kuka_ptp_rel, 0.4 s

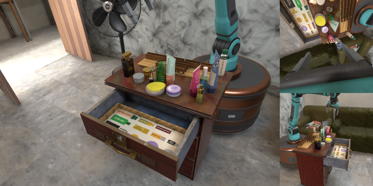R joints 5 17 78 18 103 -109, 765 5 993, -27 33 -90, -94 -29 18, 104. Camera 1217 555 1152, -47 -65 -59, -77 63 -8

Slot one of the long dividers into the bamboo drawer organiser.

PTP_REL {A1 1.50, A2 -9.46, A3 17.03, A4 -5.56, A5 -12.11, A6 -4.59}
GRIP(79.0)
